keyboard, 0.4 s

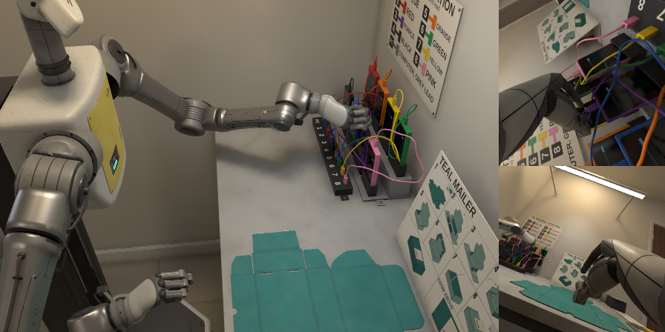R -178 926 662, 82 44 38, 47 -88 2, 9, tips 17 33 122, 18 68 124, 7 47 81, -11 44 71. L 312 823 1173, 90 21 38, -39 0 92, 6, tips 17 -34 122, 18 -68 124, 7 -47 80, -11 -44 71. Base. Camera 1025, -3 65 76, 100 4 0

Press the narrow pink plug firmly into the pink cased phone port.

L> a22 r5 s39
